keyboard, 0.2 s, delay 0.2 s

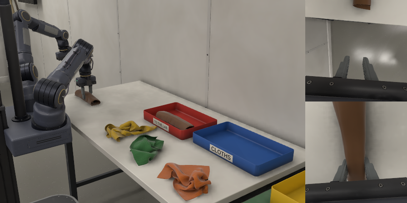R -409 681 2082, 0 100 0, 83 0 55, 34. L -562 562 2297, 8 100 6, -83 10 -55, 30. Base. Camera 1504, -1 33 94, 100 2 0

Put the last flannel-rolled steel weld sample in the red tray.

R> r9 x10
